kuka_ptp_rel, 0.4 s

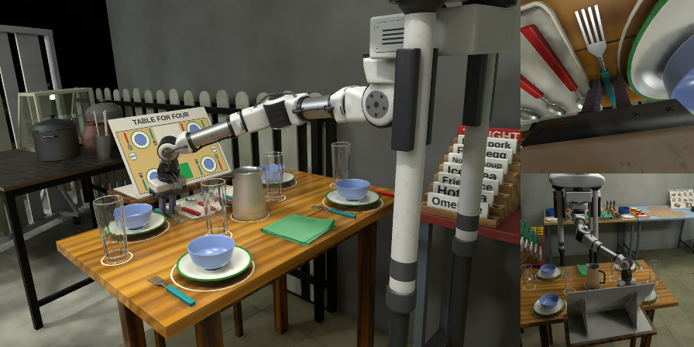R joints 8 85 -107 55 -95 64 -130, 911 221 757, 24 1 -97, -2 100 1, 22. Torso joints 634. Base. Camera -231 838 1216, 71 -65 -27, -68 -73 -5

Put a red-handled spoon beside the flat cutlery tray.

PTP_REL {A1 2.41, A2 2.96, A3 2.19, A4 1.52, A5 4.77, A6 6.40, A7 -3.39}
GRIP(25.5)
